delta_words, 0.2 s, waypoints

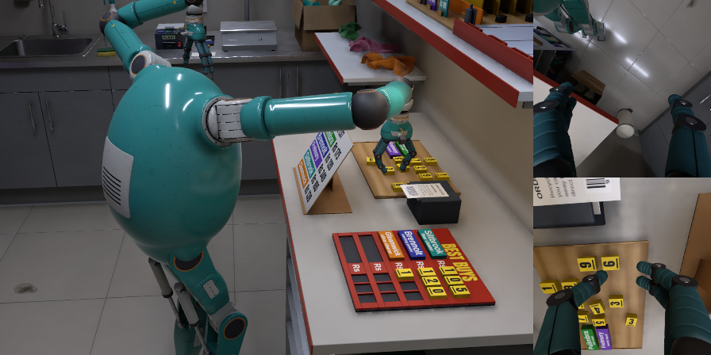R 368 731 1488, 1 100 1, -100 1 -6, 40, tips 0 -29 146, 12 28 146, -12 28 147. L -249 550 1937, -1 100 -1, -62 0 78, 126, tips 0 75 145, 12 -74 147, -12 -74 147. Base. Camera 822, 0 46 89, 100 1 0

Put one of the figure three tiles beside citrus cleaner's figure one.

R right 7 down 15 away 58 tipaway 0 open 1t500500500i500500500m500500500 L right 0 tipaway 0
